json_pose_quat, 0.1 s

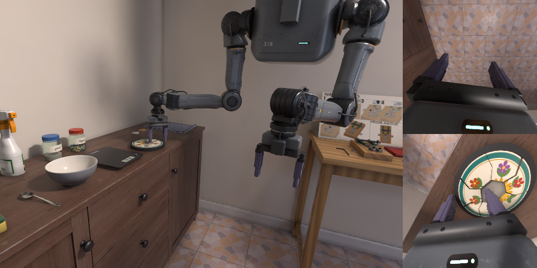R 221 -551 834, 0 -1 -100, 87 -48 0, 67. L 455 96 905, 0 0 -100, 0 100 0, 94. Base. Camera 1053 193 1171, -84 -48 -26, -51 86 5
{"right": {"position": [0.221, -0.551, 0.834], "rotation": [0.002, 0.861, 0.508, -0.001], "gripper": 0.067}, "left": {"position": [0.455, 0.096, 0.905], "rotation": [0.000, 0.000, -1.000, 0.000], "gripper": 0.094}, "base": [0.000, 0.000, 0.000]}

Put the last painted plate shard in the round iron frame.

{"right": {"position": [0.211, -0.569, 0.843], "rotation": [0.002, 0.855, 0.519, -0.001]}, "left": {"position": [0.455, 0.095, 0.905]}}
